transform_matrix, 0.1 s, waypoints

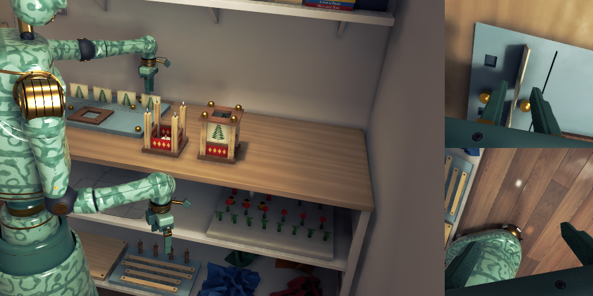R 371 -297 681, 0 0 -100, 0 -100 0, 110. L 599 472 896, 1 0 -100, -66 -75 0, 32. Base. Camera -17 -1366 1625, 43 77 -47, 89 -46 6
right matrix: 1.000 0.000 0.000 0.371 0.000 -1.000 0.000 -0.297 0.000 0.000 -1.000 0.681; gripper: 0.110
left matrix: 0.748 -0.664 0.008 0.599 -0.664 -0.748 -0.004 0.472 0.009 -0.003 -1.000 0.896; gripper: 0.032
base: 0.000 0.000 0.000

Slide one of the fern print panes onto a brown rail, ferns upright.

right matrix: 1.000 0.000 0.000 0.370 0.000 -1.000 0.000 -0.297 0.000 0.000 -1.000 0.681
left matrix: 0.746 -0.666 0.011 0.600 -0.666 -0.746 -0.002 0.469 0.009 -0.006 -1.000 0.872; gripper: 0.029
base: -0.001 0.000 0.000
